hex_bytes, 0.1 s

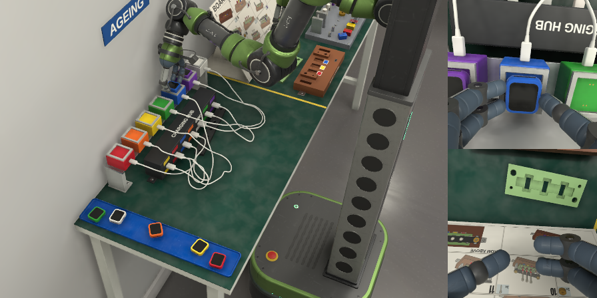R 195 1136 1701, -8 100 2, -28 0 -96, 22, tips 0 -20 130, 12 19 131, -12 19 131. L -164 1147 1388, -4 100 1, -44 -1 -90, 33, tips 0 26 146, 12 -25 147, -12 -24 147. Base. Camera 1292, 0 72 69, 100 0 0

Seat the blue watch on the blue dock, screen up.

800800800800800800D42800800800800800800800800800800800800800800800B3E8008127FC8007ED7FF8007E97FC800800800
